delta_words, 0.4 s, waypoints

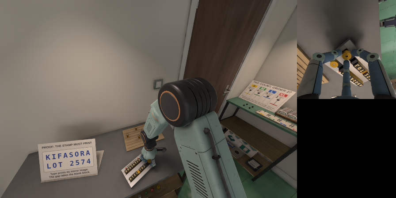R 6 684 343, 0 100 -1, -49 0 -87, 29, tips 0 -22 147, 19 11 147, -20 11 147. Base. Camera 726, 0 52 85, 100 0 0

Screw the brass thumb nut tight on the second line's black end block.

R down 3 ccw 7 close 1t500501500i500500500m500500500 B500500500
